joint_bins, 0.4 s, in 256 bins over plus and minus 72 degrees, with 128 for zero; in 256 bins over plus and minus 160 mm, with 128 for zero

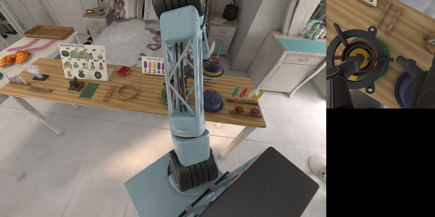R joints 18 30 -36 119 79 34 -6, 572 -434 205, 49 -10 -87, -29 -95 -5, 76, tips 0 -51 176, 30 121 161, 0 48 178, -30 118 162. Torso joints 567. Base. Camera 2 160 871, 50 -35 -79, -57 -82 0

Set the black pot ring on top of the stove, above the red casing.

123 123 122 127 118 130 138 126 128 128 128 128 128 128 128 128 128 128 129 127 128 128 128 128
